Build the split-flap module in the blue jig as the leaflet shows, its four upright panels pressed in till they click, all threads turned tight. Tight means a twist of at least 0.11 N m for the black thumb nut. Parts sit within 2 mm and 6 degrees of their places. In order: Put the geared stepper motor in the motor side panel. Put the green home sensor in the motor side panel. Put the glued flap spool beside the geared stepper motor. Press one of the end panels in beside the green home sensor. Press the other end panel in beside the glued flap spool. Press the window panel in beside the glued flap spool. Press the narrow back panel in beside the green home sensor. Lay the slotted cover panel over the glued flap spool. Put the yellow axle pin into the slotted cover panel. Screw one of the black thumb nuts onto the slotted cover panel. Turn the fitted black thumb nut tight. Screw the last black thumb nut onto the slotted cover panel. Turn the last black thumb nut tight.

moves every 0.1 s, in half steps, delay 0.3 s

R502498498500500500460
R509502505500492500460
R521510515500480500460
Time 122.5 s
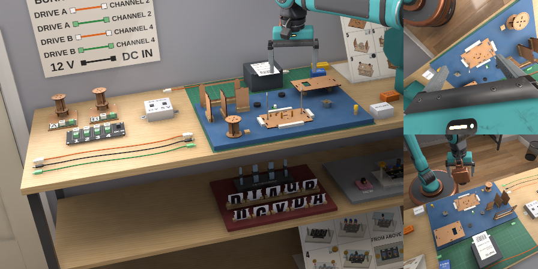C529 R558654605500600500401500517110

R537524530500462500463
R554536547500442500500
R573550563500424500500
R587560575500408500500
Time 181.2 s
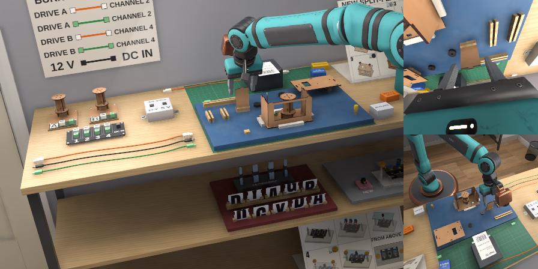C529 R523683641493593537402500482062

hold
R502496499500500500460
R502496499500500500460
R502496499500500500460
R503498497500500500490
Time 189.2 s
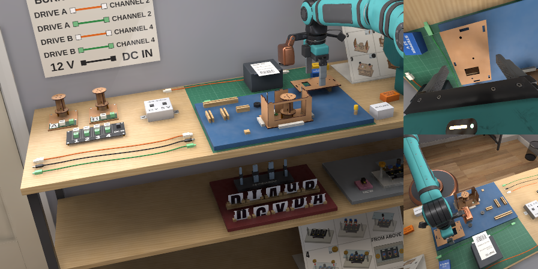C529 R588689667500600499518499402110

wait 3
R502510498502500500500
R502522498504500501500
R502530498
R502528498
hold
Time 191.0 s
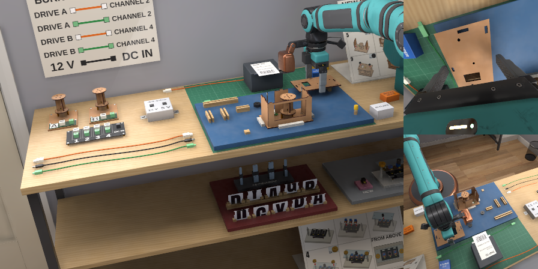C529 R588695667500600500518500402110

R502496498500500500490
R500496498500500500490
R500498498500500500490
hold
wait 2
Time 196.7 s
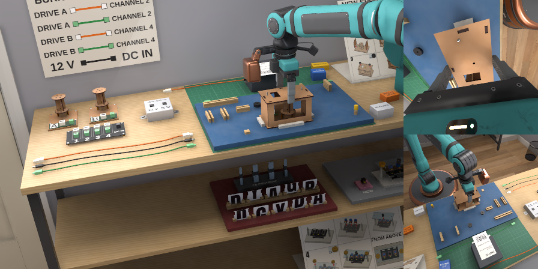C529 R555680620500600500518500402091

hold
R500498498500500500515
hold
hold
hold
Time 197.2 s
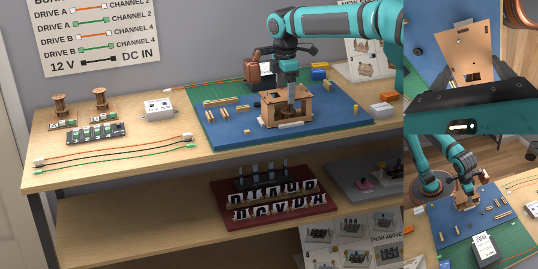C529 R555681620500600500518500402091

R502496498
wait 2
R500494498
R502478498
R507460497502504500500
R533444496506524503500
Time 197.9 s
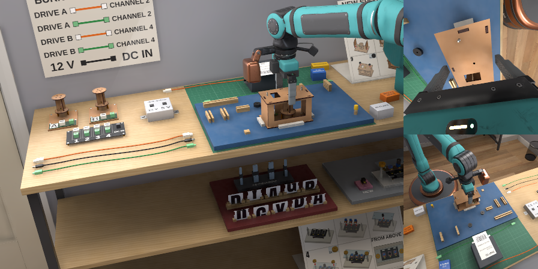C529 R555681620500600500518500402106

R564440495511550506460
R602450495515578508460
R629466492519598513460
R646484492519610517460
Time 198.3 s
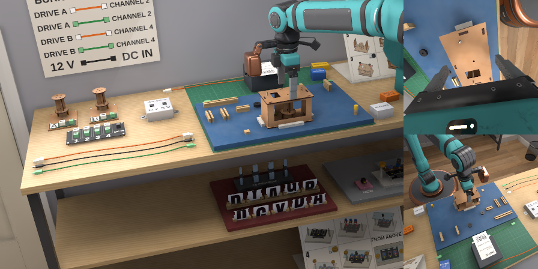C529 R558675620500600501511501401106

R651494492520614520467
R651508493517614523500
R648522493518612527500
R633544492514600527500
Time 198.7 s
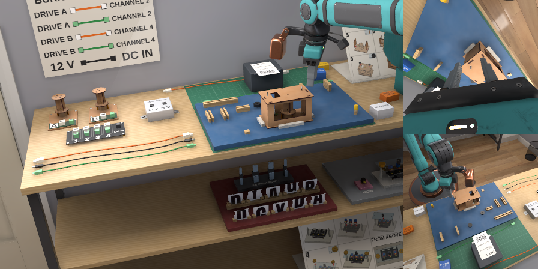C529 R578669619495599513456509410034

R613562493513582525500
R580574495508558517500
R549576496506536510500
R523564496
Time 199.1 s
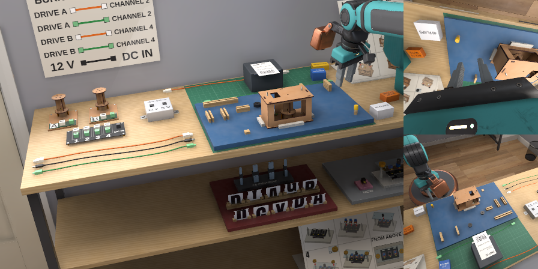C529 R602674618492596525412505454032

R510546497
R503524499
R501510498
R501502498
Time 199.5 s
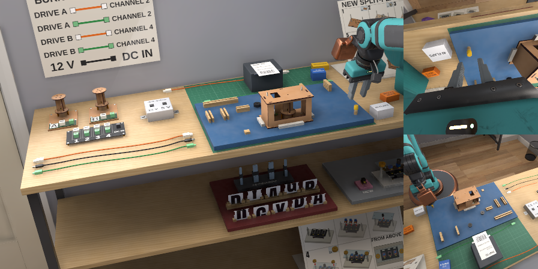C529 R610686618491595530404500473032

hold
hold
hold
hold
hold
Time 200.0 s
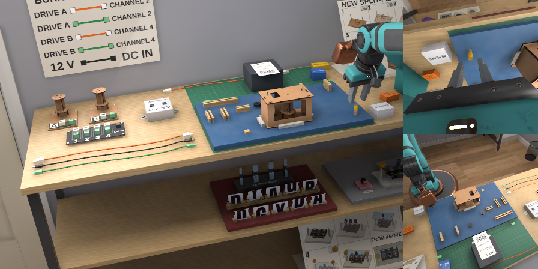C529 R610688618492595530404500473032

hold
R500498500
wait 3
R499512497
R499526497
R499534497
R499530497
R499518497
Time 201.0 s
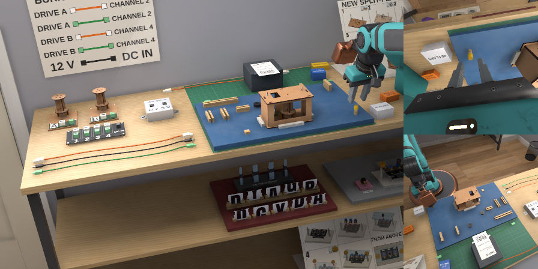C529 R610688618492595530404500473032

hold
R501502498
hold
R501498498500500500468
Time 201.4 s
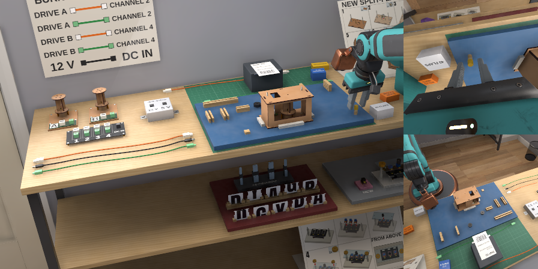C529 R610694618492595530404500473032

R501498498
hold
hold
hold
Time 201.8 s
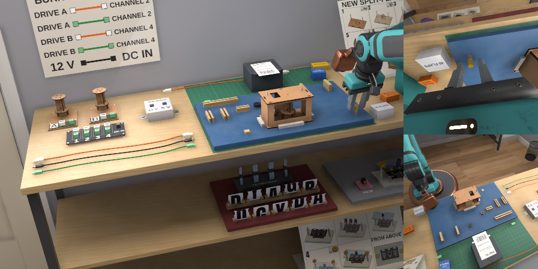C529 R610694618492595530404500473031

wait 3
R501486498
R501470498
R499450497
R494432498
R484412499500498500500
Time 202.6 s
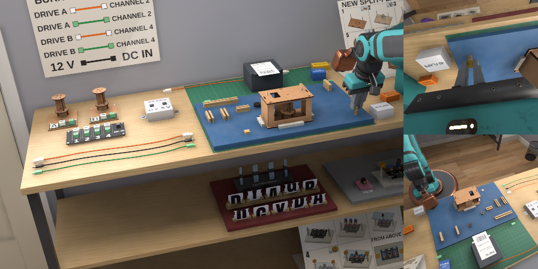C529 R610694618492595530404500473011

R466398500500496500500
R435396498500490500500
R406406498500486500500
R380432498500482500500
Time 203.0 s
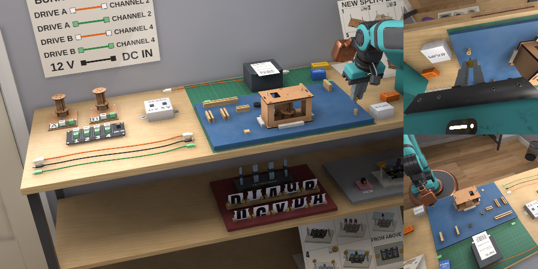C529 R609684618492595530404500473011

R363456500499480502500
R354478499499480502500
R352492499501480503500
R359502498501480503500
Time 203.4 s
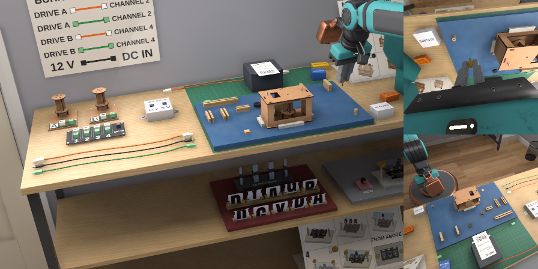C529 R596669618491595530406501467011

R376508498501482503500
R399518498499484502500
R425524498499488502500
R454528498
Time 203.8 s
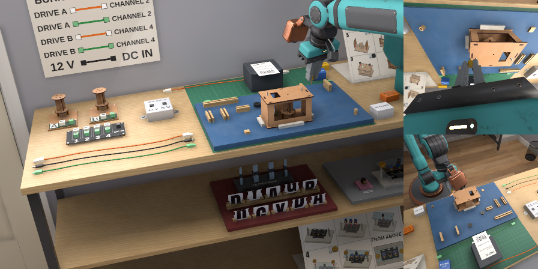C529 R572666618487595529410501456011

R478524498
R494516498
hold
hold
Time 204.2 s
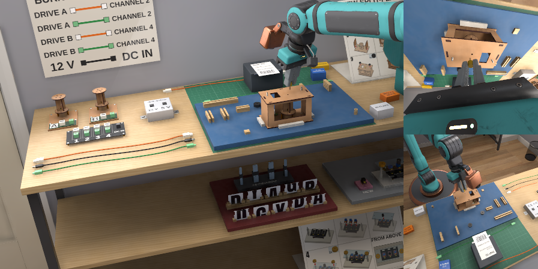C529 R557670618485595527414500450011

hold
hold
hold
hold
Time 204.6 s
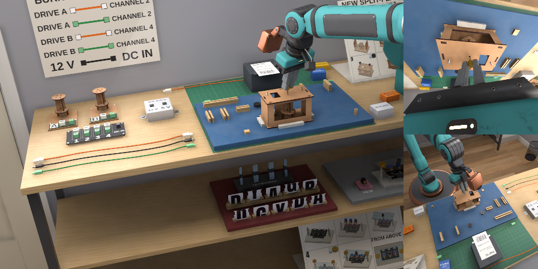C529 R556672618484595527414500449011

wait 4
R502496497
hold
hold
R502498497
R502500497
R502502497
R502504497
R502506497
R501508498
R501508498
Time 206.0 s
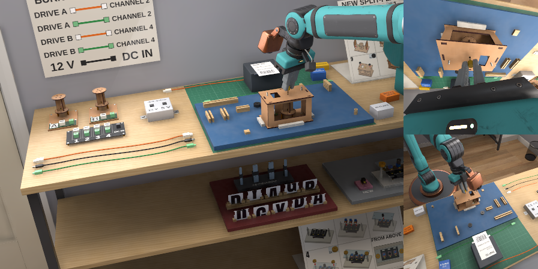C529 R557673618484595527414500449011

R501510498
R502510497
R502510497
R501508498
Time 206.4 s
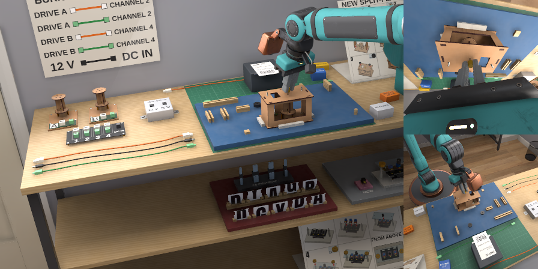C529 R556675618484595527414500449011

R501506498
R501504498
hold
hold
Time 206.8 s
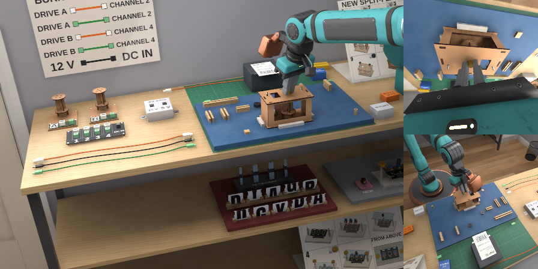C529 R557677618484595527414500449011

R502498497502500501513
hold
hold
R501496498500500500500
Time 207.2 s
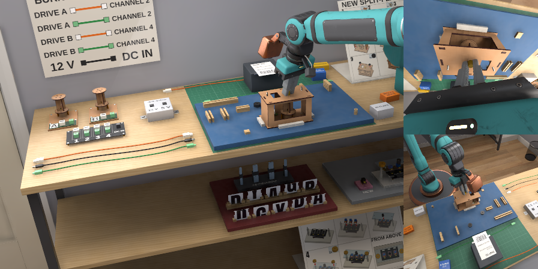C529 R556677618484595527414500449015

hold
hold
hold
R501480498
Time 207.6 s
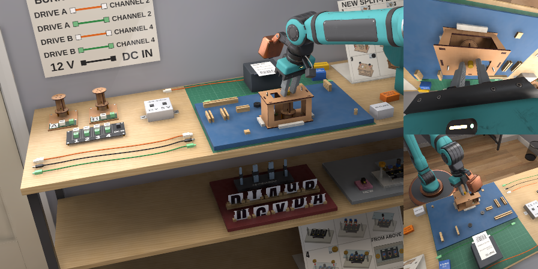C529 R557677618484595527414500449024

R498462503499494497500
R482450524498474489500
R463452550493448478520
R441466576488420469500
R429484592484402466500
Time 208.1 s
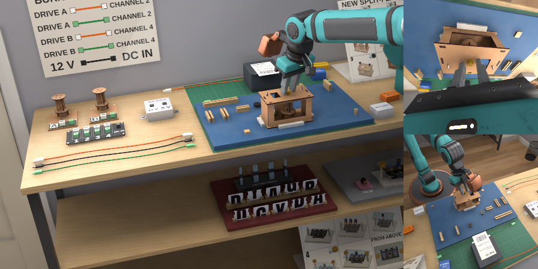C529 R556675618484595527414500449024

R423514596481394468500
R427542594479398473500
R440574577481416480500
R457594554486438488500
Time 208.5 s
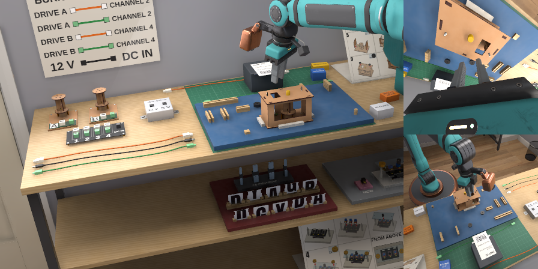C529 R548669629490598517440508420024

R475596529491464494500
R487586513496480496500
R496566504
R500544502
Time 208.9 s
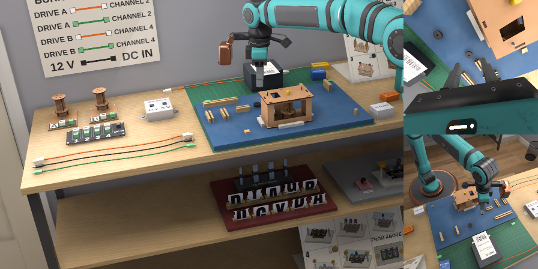C529 R537679643499600503489502401044

R502524500
hold
R500500498
hold
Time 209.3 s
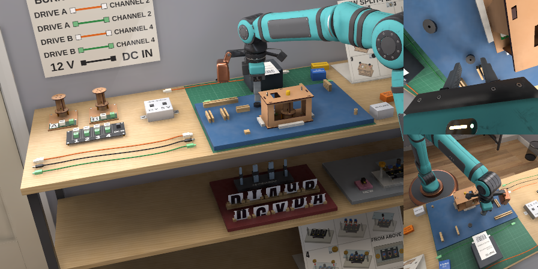C529 R536692645500600500498500400044

hold
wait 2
R500510498
R500522498
R500530498
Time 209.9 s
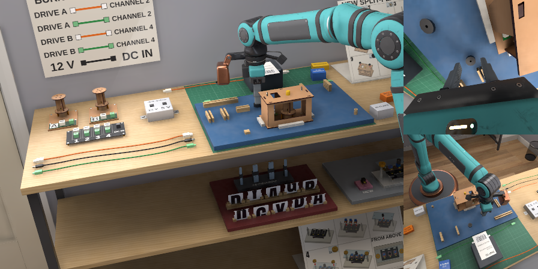C529 R536693645500600501498501400044

R500528498
R502518498
hold
R502500498
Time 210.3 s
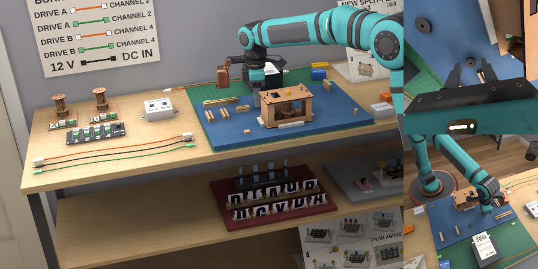C529 R535697645500600500497500400044

hold
R500496498500500500460
R500496498500500500460
R502496498500500500460
hold
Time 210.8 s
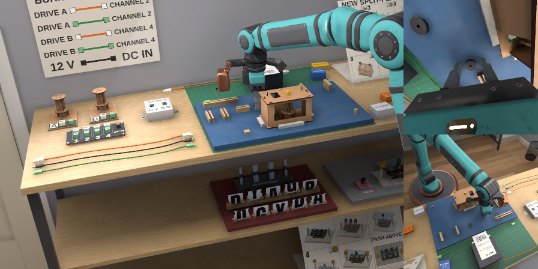C529 R535699645500600501498501400044

hold
hold
hold
hold
R500484498
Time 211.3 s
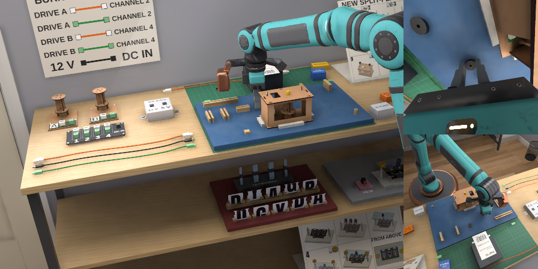C529 R535699645500600500497500400023

R500470498
R502448496
R502430494500498502500
R504408490500492500500
R506390484500482500500
R510380464500464500500
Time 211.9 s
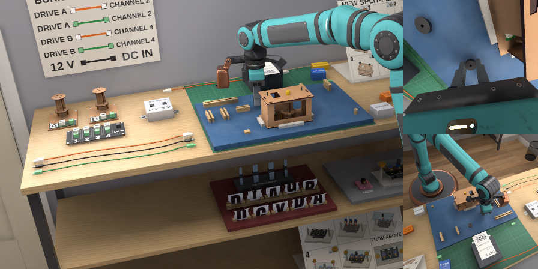C529 R535695645500600500498500400023

R513380444500442500500
R517406423500420500500
R521442410500406500500
R522476411499404498500
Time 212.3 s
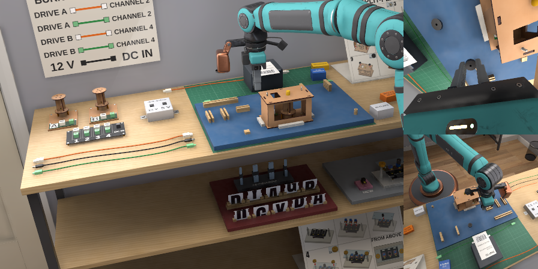C529 R536679643500600501507500400023

R520496417498410499500
R518512431498426499500
R514524446498442499500
R509528466500464500500
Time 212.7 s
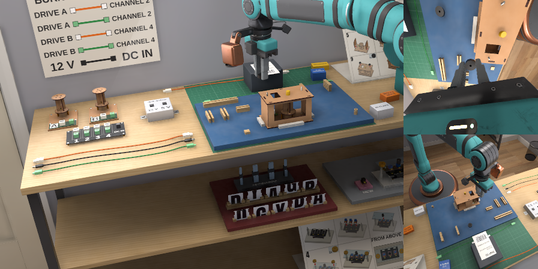C529 R539667630500600501554501416023

R505526483
R502516493
R502506496
hold
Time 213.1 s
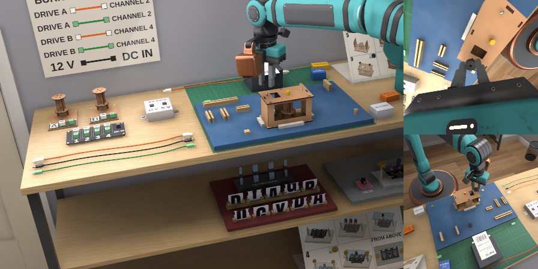C529 R541671620500600500581500441023

hold
hold
hold
hold
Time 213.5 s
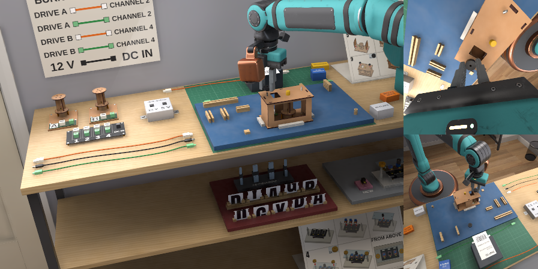C529 R541673619500600500582500443023

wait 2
R501498497
R501502497
R501504497
R502504496
R502504496
R501506497
R501508497
R501510497
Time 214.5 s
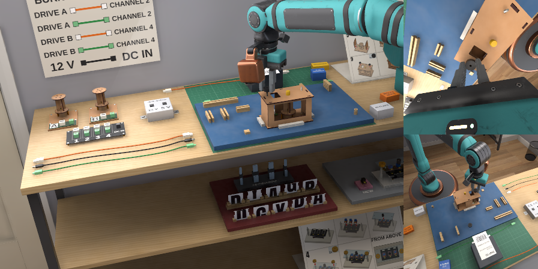C529 R541674619500600500582500443023

R502508499
R502506499
hold
hold
